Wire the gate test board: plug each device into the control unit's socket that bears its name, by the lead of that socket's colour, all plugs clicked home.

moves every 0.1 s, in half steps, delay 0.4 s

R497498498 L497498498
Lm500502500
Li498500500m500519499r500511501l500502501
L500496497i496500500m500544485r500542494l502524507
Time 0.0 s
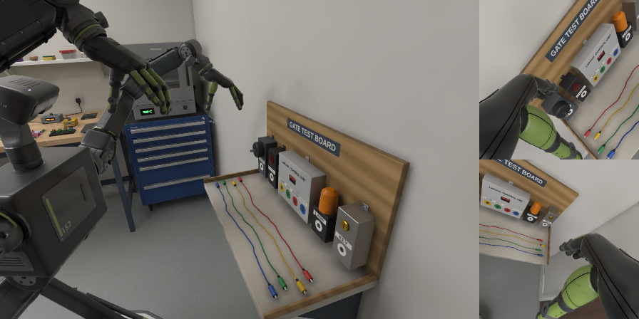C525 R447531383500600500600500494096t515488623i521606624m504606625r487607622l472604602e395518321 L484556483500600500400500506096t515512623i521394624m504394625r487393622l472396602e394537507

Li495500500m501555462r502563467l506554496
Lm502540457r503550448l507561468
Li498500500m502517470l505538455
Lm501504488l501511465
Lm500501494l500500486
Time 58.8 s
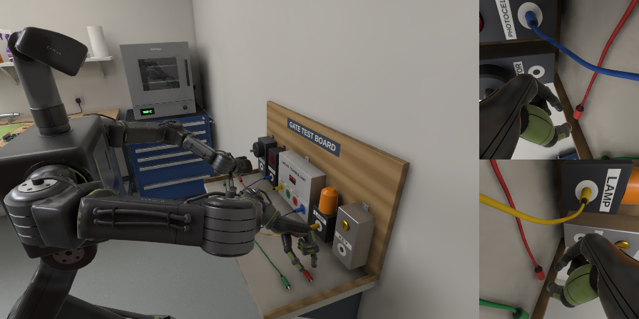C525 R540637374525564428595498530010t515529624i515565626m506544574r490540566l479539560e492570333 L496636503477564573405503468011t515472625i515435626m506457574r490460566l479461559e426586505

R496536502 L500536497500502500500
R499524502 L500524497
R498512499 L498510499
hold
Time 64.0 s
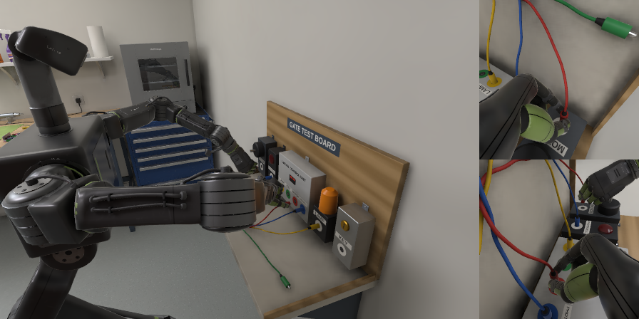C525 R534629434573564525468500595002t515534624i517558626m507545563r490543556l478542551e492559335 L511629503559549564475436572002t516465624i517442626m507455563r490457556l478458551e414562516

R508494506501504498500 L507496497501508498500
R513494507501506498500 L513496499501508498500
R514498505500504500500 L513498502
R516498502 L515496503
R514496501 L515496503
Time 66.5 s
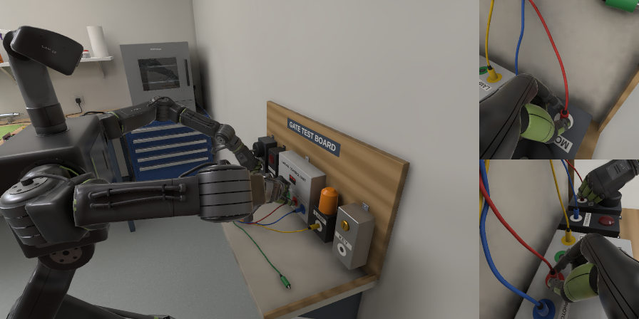C525 R539628436573565524469500595001t516536624i517558626m507545563r490543556l478542551e492559340 L517628504562549561479436574000t517464624i517442626m507455563r490457556l478458551e418562514

Rt502523491i503476489 L494496495
Rt501515495i502483494 Lt501482493i503521491m500500499
Rt501512496i501487495 Lt500485495i502518493
Rt502514495i501484494 Lt500488496i501514495
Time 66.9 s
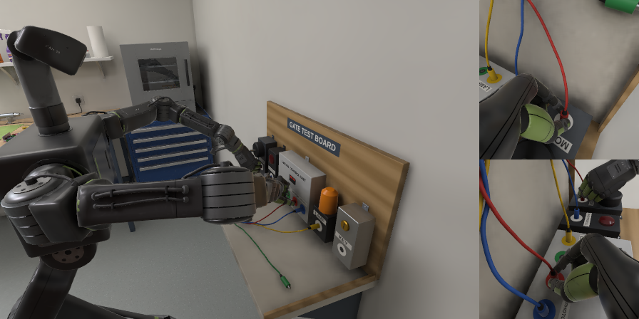C525 R539629436573564523471500596001t515535624i517557626m507545563r490543556l478542551e492559339 L516628504562549561478436573000t516464624i517442626m507455563r490457556l478458551e417562515

R507496497t502513496i502484494 Lt500495499i500505499m500500501
R514496498t503516495i503482493 Lt501500500i501499500m500500501
R510496497t502519493i503480491 Lt501503500i501497500
R504498498t501515495i502484494 Lt501505499i501496499
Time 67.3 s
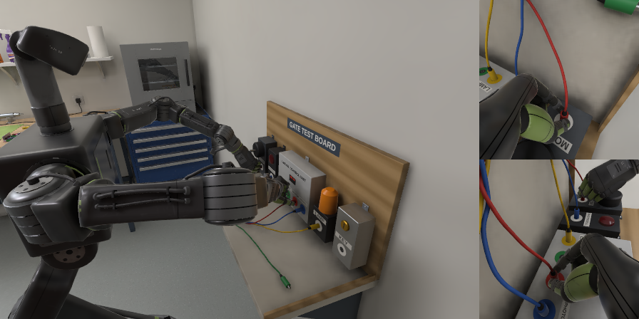C525 R539629436574564522471500596002t515535624i517558626m507545563r490543556l478542551e492559338 L516628504563548561478436573001t515465624i517442626m507455562r490457556l478458551e416562515

R501498498t500505499i501494499 Lt500506500i499496499m500500502r500502504l500500503
Rt500499500i500501500 Lt500503500m500501507r500501503l500501503
Rt500497500i500503500 Li499499500m500501509r500502507l501502506
Rt500495500i500505500 Lm500500505r500500504l500501504
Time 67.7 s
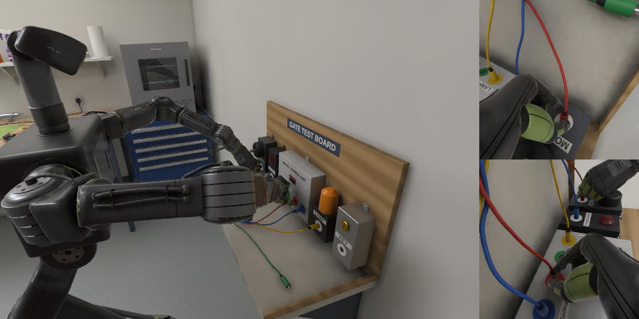C525 R539628436573564523470500595001t516535624i516558626m507545563r490543556l478542551e492559339 L515628504563548561478436573004t515466624i516439626m507455563r490457556l478458551e416562515

R501498498t500494499i499506499m500499505r500498504l500498504 Lm499499503r500500504l500500503
Rt500497500m500499504r500499504l500499503 Lm499500502r500500502l500500502
Ri499502500m500499507r500498507l501498506 Lr500500502
Rt500501500r500499504l501500503 Lm500500502
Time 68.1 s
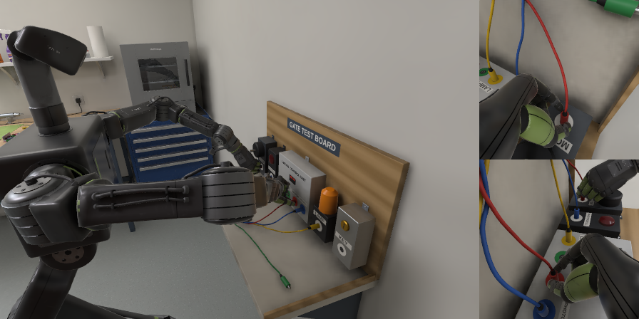C525 R539628436574564522471500596005t515532625i516561626m507545563r490543556l478542551e492559339 L516628504562548561478436573010t515471624i516435625m507457571r490459562l479460556e416562515

Ri500499500m500501504r500500503l500500503 Lr500501501l500500501
Rm499501503r500500502l500500502 Lm500500501r500501501
Rr500499503
Rm500500502r500500502 Ll501501501
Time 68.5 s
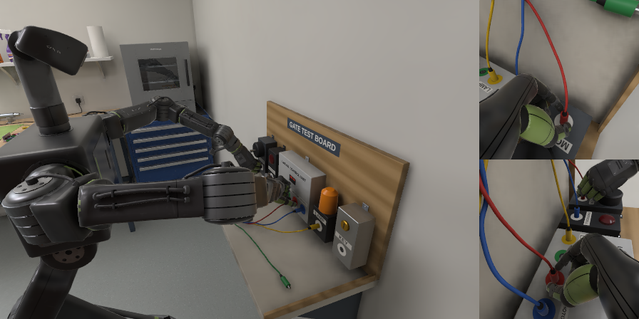C525 R540629436574564522471500596011t515528624i515566625m507544567r490541560l478540555e492559339 L516628504562548561478435573010t515471624i516435625m506456573r490459564l478460558e416562515

Rm500500502r500500502l501500501
Rr500500501
hold
R497496498l500499501
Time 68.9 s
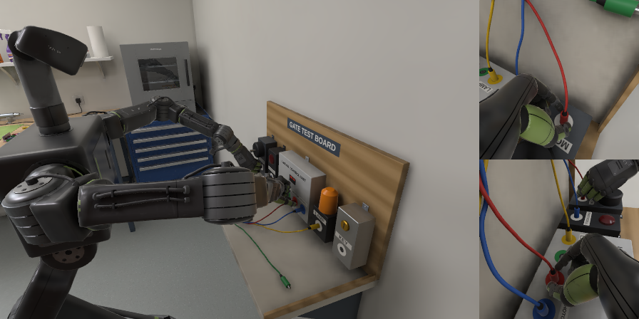C525 R540629436574564522471500596010t515529624i515565625m506544572r490540565l478540558e492559339 L516628504562548561478435573010t515471624i516435625m506456574r490460566l478461559e416562515

hold
R498498496
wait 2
R486474492500512500500e497474500 L490480480496490495500
R476454485500524500500 L481466464493478490500
R476460468501530498500 L475470467492470487500
R481482452501532498500 L471482479491468486500
R484496444500534500500 L469494488491468486500
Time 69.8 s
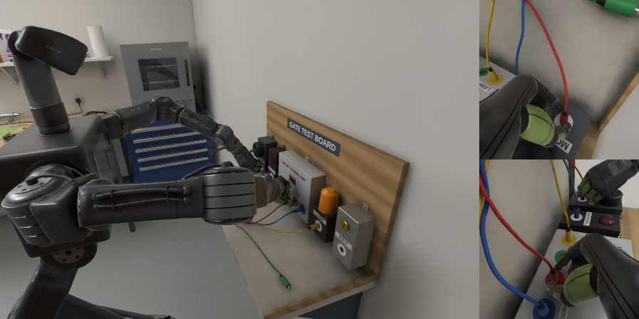C525 R539628436574564523471500596010t515529624i515565625m506544574r490540566l478539560e492559339 L515628504562548561478435573010t515471624i516435625m506456574r490460566l479461560e416562515

R488500442500534500500t500499500 L470496493492468484500t499501500
R486500443500534500500e498502482 L470498493492468484500t500501500e494512505
R486500443500534500500e498500489 L469496492491468486500
R488500442501534498500 L469496492491468486500
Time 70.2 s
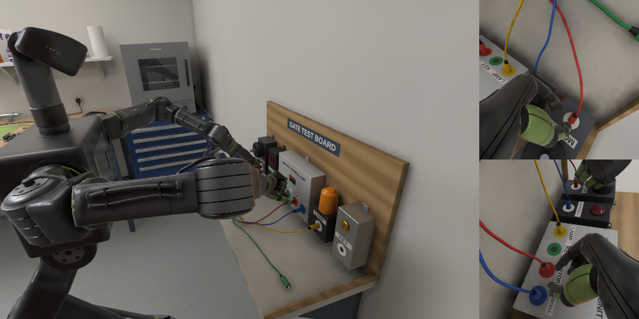C525 R535622429577563507491499600010t515529624i515565625m506544574r490540566l478539560e492554334 L510623498554547570458443570010t515471624i516435625m506456574r490460566l479461560e414563516

R486500441501534498500 L467498494492468484500i500499500
R485502442500534500500 L469500495492468484500
R488504442500534500500 L470502493491468486500
R488506442500532500500e499504494 L470504493492468487500
